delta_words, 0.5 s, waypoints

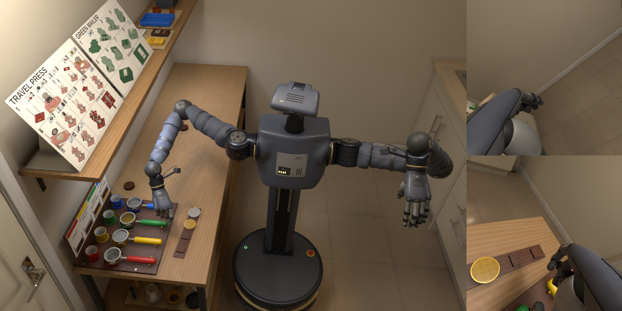R -301 1328 1106, -1 100 0, 40 0 -92, 34, tips 15 13 109, 15 80 110, 6 44 74, -10 40 66, -22 39 59. L 543 956 815, 0 100 0, 12 0 99, 96, tips 15 12 123, 21 -106 124, 4 -106 125, -13 -107 122, -28 -104 102. Base. Camera 1440, -1 66 75, 100 1 0

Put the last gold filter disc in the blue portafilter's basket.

R right 79 down 61 away 27 ccw 9 close 1t500500500i500500500m500500500r500500500l500500500 L right 0 B500500500
